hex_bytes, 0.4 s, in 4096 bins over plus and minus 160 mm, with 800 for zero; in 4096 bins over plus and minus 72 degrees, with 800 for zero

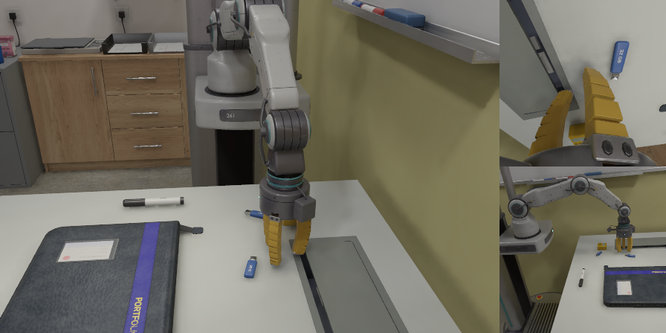R 61 514 711, 0 100 1, -100 0 -10, 39. Camera 1275, 0 43 90, 100 0 0

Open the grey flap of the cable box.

7FE77C81D800800800A30
